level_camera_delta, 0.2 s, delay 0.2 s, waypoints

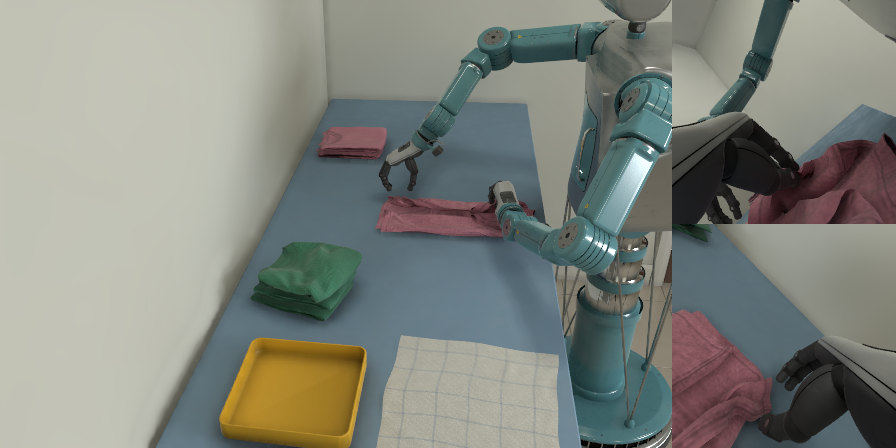R 143 917 1719, 0 100 0, -99 0 16, 43, tips 15 18 124, 21 76 125, 4 76 125. L 396 913 1602, -8 65 76, 7 76 -65, 0, tips 15 -40 125, 22 -51 126, 3 -48 125. Base. Camera 966, -2 52 86, 100 4 0

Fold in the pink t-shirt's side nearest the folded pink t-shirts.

R502512502500510500499t500500500i499500500m500500499 L500500500499500500500t504463480i497524488m503510494 B501500500
